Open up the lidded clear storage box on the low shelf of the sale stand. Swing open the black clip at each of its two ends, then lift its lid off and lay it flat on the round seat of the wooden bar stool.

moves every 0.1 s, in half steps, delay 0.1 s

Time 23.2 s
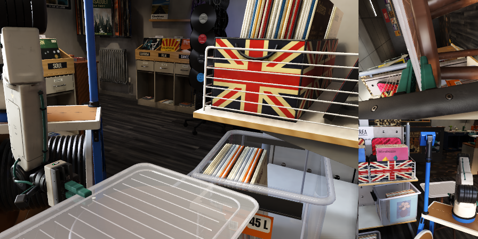C516 R449593402583500444500600500010

R500500500500500500540
R500500500500500500540
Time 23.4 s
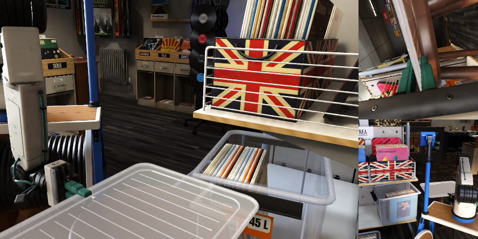C516 R449593402583500444500600500010

R500500500500500500531
hold
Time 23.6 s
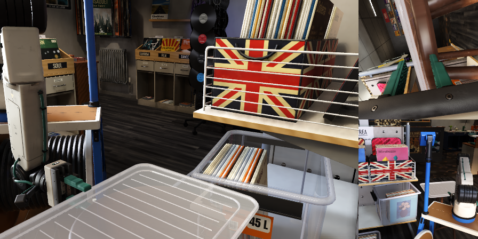C516 R449593402583500444500600500050

hold
hold
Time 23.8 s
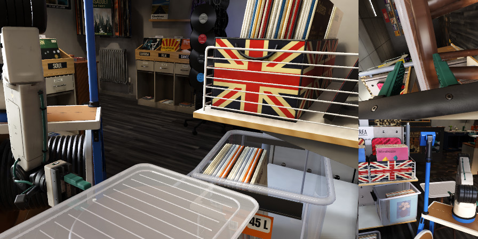C516 R449593402583500444500600500050

hold
R498500502
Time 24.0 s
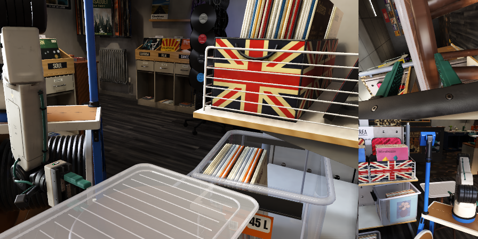C516 R449593402583500444500600500056

R486500509502500502500
R471500520503500505500
